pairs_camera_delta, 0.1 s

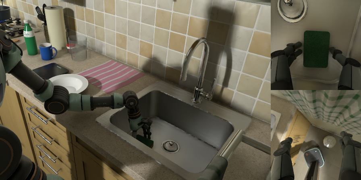R -82 251 385, 40 78 48, -24 60 -76, 126, tips 0 -75 146, 12 74 147, -12 74 147. L 34 254 1156, 24 90 37, -52 44 -73, 76, tips 0 47 146, 12 -46 147, -12 -46 146. Camera 1593, 3 -85 -53

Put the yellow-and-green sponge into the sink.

R: rotation rx=+0.0 ry=+0.0 rz=-0.1 | L: position x=+0 y=+0 z=+0 grip=+1 thumb thumb_x=+0 thumb_y=+0 thumb_z=+0 index index_x=+0 index_y=+0 index_z=+0 middle middle_x=+0 middle_y=+0 middle_z=+0
